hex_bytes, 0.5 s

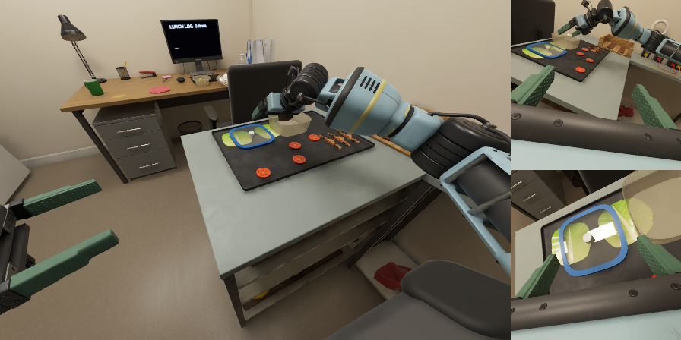R 53 252 577, -36 66 66, 92 17 34, 110. L -213 190 135, 73 7 68, 69 -4 -73, 110. Base. Head -22 41. Camera 375, 0 66 75, 100 0 0

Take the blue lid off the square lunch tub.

8008008008008008000008008008008008008000008CC3B4857800800
